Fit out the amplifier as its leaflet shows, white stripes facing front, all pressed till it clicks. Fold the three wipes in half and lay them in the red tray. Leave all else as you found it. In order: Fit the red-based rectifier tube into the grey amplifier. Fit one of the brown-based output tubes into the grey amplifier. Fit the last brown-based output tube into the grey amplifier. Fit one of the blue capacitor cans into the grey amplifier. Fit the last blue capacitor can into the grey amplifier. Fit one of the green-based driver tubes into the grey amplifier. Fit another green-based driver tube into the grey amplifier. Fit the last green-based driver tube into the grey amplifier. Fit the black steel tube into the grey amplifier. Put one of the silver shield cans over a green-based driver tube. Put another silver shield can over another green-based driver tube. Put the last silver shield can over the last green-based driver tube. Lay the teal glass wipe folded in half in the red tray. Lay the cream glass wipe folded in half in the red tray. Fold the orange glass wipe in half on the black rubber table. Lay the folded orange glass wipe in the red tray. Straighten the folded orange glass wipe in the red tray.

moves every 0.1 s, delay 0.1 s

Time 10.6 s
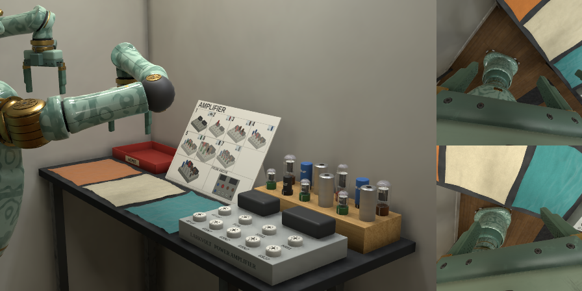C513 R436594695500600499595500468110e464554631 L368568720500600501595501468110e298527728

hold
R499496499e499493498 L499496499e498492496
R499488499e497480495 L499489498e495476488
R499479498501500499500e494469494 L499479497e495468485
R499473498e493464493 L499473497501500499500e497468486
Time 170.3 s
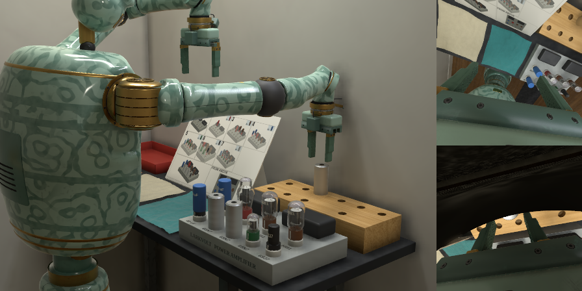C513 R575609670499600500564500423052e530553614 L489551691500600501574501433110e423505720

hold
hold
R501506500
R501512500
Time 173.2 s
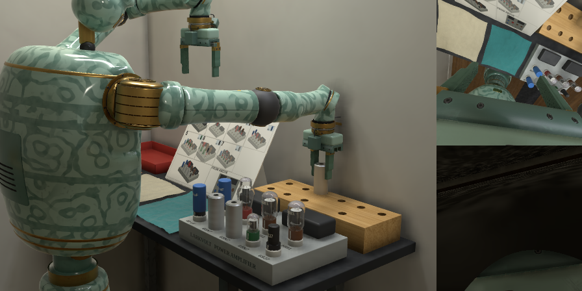C513 R576621671500600500564499423040e529560616 L489551691500600501574501433110e423505720

R491480487
R484479479500500501500
R478479472e517487450
R474479468
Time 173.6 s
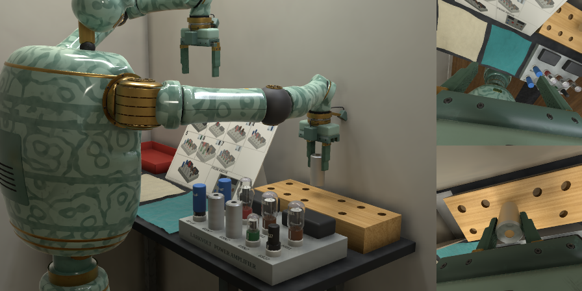C513 R570612663501600500564499423040e537555599 L490551691500600501574501433110e423505720

R473479467
R473478467
R474478467
R474478467
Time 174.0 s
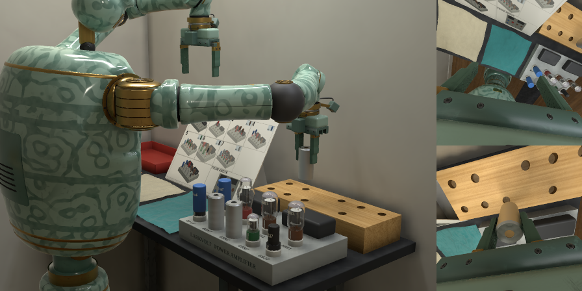C513 R561604651501600500564500423040e539551584 L489551691500600501574501433110e423505720

R474479467
R474480467
R475484466
R477489462
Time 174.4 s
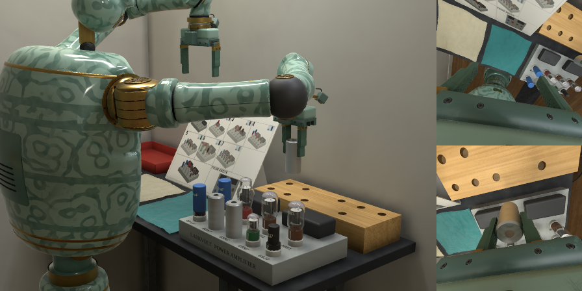C513 R551596637501600500564500423040e539546568 L489550691500600501574501433110e423505720

R479495460
R480499458
R480500457
R480500458
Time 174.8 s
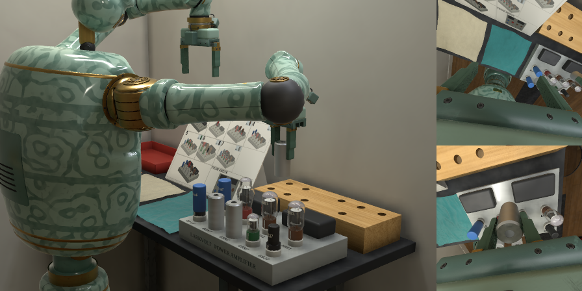C513 R542594621501600500564500423040e535545551 L489551691500600501574501433110e423505720

R480500458
R480500458
R480500458
R480500459500500501500
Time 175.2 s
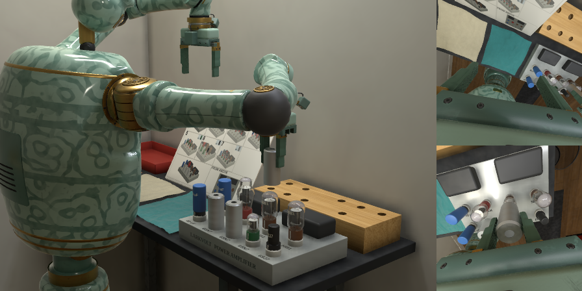C513 R533594601501600500564500423040e524548530 L489550691500600501574501433110e423505720

R481501461
R484507469
R487513479
R491515488
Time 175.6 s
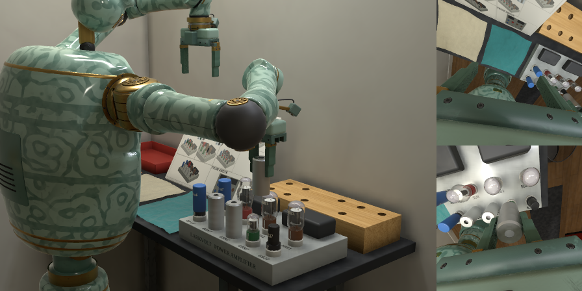C513 R527596589500600501564500423040e515550520 L489550691500600501574501433110e423505720

R494513494
R497508497
hold
R499500500
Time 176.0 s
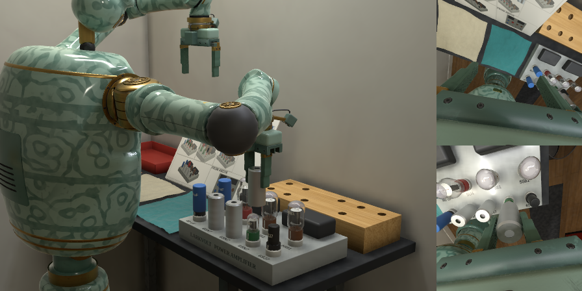C513 R525601587500600500564500423040e511552516 L489550691500600501574501433110e423505720

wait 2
R498502499
R497505499
R496508499
R495511499
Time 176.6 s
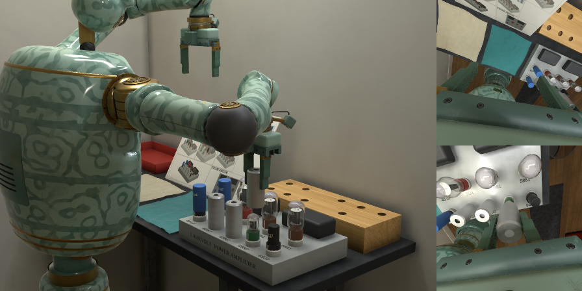C513 R525602586500600500564500423040e510552516 L489550691500600501574501433110e423505720

R496514499
R498516499
R500517499
R500518500
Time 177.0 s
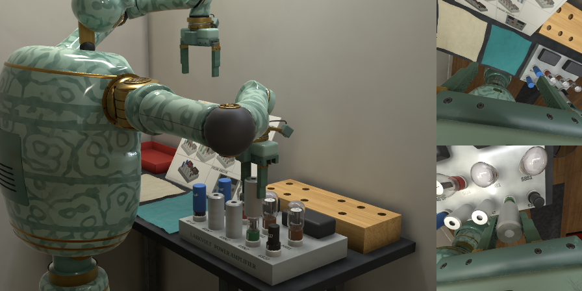C513 R523608586500600500564500423040e509552515 L489550691500600501574501433110e423505720

R500518500
R500518500
R500518500
R499517500
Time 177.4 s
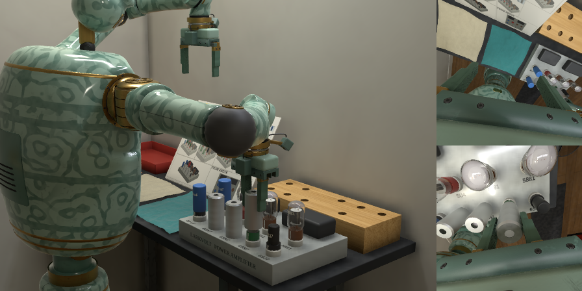C513 R523616586500600500564500423040e510553516 L489550691500600501574501433110e423505720

R499515499
R500512499
R500508500
R500505500
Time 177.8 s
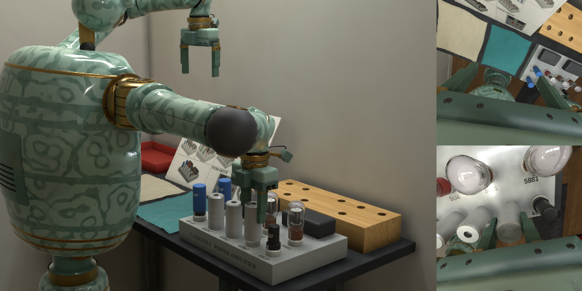C513 R523622586500600500564500423040e511553516 L489550691500600501574501433110e423505720

hold
hold
hold
R499501500
R499503500
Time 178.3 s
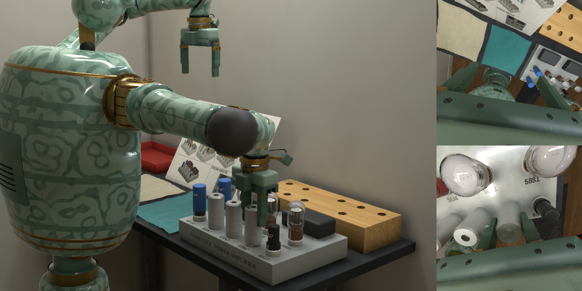C513 R523623586500600500564500423040e511553516 L489550691500600501574501433110e423505720

R500504500
R500504500
R500504500
R500504500
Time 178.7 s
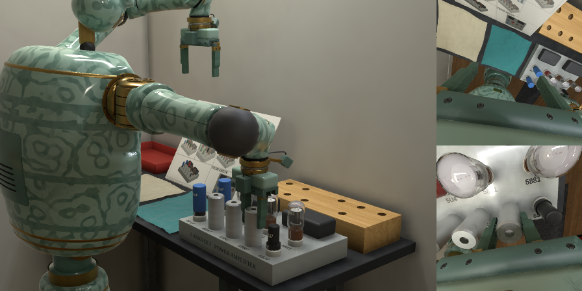C513 R523625586500600500564501423040e511553517 L489550691500600501574501433110e423505720

R500506500
R500508500
R500509500500500500500
R500511499
